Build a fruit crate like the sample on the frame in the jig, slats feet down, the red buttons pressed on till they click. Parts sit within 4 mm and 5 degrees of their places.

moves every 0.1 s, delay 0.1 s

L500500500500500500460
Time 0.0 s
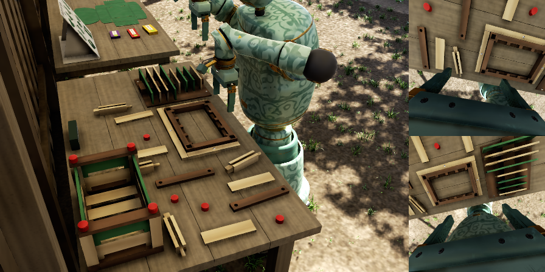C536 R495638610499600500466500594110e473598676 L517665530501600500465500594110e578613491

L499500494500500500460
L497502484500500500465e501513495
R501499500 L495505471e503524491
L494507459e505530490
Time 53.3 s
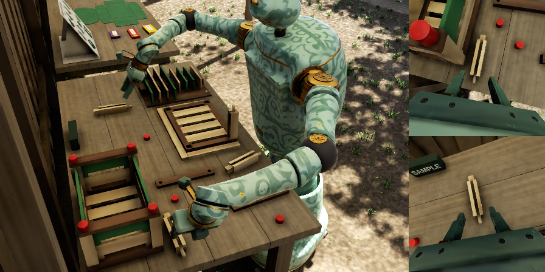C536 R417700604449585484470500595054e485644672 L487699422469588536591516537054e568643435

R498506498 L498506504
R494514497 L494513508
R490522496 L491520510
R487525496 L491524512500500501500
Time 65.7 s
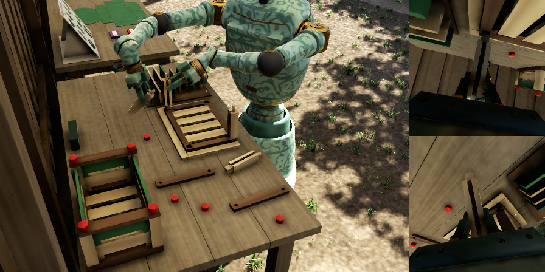C536 R442694580521598496519500598029e453641651 L463687596415545472532502405029e558643560

L501505501
L501505501
hold
L500500500
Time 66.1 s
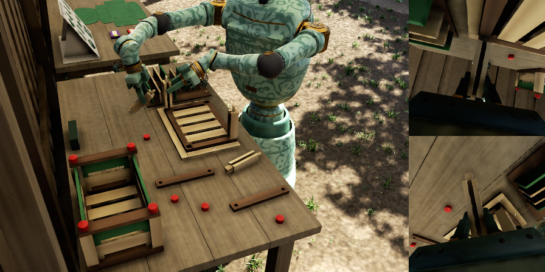C536 R442694581521598496519500598029e453641651 L463689596415546473532502405029e558645560

hold
hold
hold
Re501493500
R501499500e502486499
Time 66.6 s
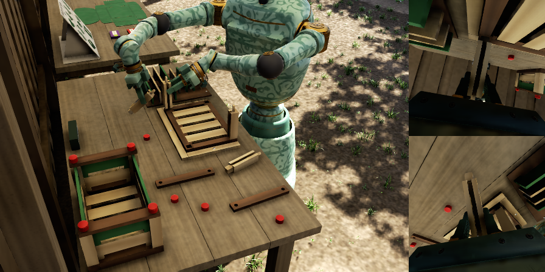C536 R442694581521598496519500598029e453641651 L463689596415546473532502405029e558645560

Re503483498
R501499500e503484498
Re504484497
Re506483496
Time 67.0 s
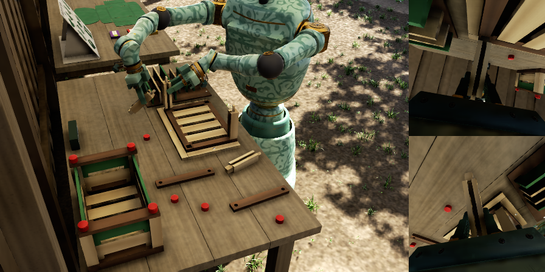C536 R442694580521598496519500598029e455634651 L463689596415545473532502405029e558645560

R501499500e507484495
Re508485496
Re509486494
Re509488493
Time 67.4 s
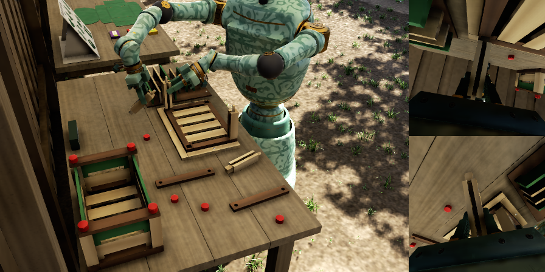C536 R442694580521598496519500598029e457628649 L463689596415545473532502405029e558645560

hold
hold
R502499500 L501500500
R507494495500501499500 L501503501
